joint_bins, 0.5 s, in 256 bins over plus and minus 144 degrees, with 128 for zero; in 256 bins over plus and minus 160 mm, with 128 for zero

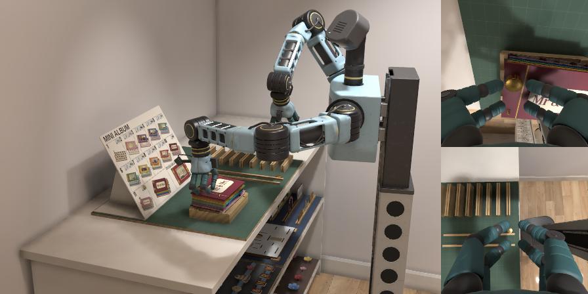R joints 150 7 -122 121 -39 82 87, 283 -102 1029, -7 -47 -88, -99 15 0, 11, tips 19 -13 130, 19 14 131, -19 14 131, -19 -14 131. L joints 89 53 -94 92 -88 90 -56, 493 271 906, -10 1 -100, -8 -100 0, 28, tips 19 22 109, 19 -22 109, -19 -21 109, -19 22 109. Torso joints 667. Base. Camera 57 2023 1669, 20 -93 -32, -98 -21 0

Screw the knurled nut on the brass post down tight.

128 128 128 128 128 128 128 25 128 128 128 128 128 128 128 128 128 128 128 128 127 128 129 128 129 123 182 65 128 128 128 128 128 128 128 128 128 128 128 128 130 128 128 128
